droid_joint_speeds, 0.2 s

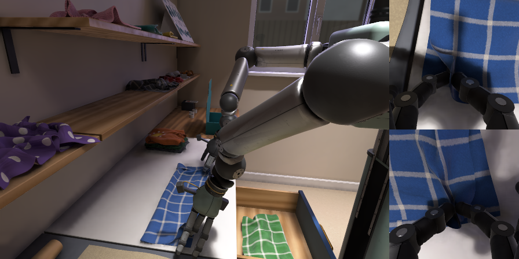R joints 91 19 -127 101 -49 -27 -102, 551 -94 788, 38 0 -93, 1 -100 0, 0, tips 0 -8 144, 23 77 145, 0 9 147, -23 87 141. L joints 89 51 -125 109 -40 -33 -122, 545 275 793, 43 1 -90, 14 -99 5, 0, tips 0 5 145, 23 -86 142, 0 -11 148, -23 -78 145. Torso joints 745. Base. Camera 445 797 1268, 16 -93 -32, -98 -18 2

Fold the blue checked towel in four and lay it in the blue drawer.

[-0.03, 0.01, -0.02, 0.05, 0.01, -0.07, 0.03, 1.00, 0.000, 0.000, 0.000, 0.000, 0.000, 0.000, 0.000, 0.000, 0.000, 0.000, 0.000, 0.000, -0.01, 0.02, -0.01, 0.03, 0.02, -0.03, -0.01, 1.00, 0.000, 0.000, 0.000, 0.000, 0.000, 0.000, 0.000, 0.000, 0.000, 0.000, 0.000, 0.000, 0.000, 0.000, 0.000, 0.00]
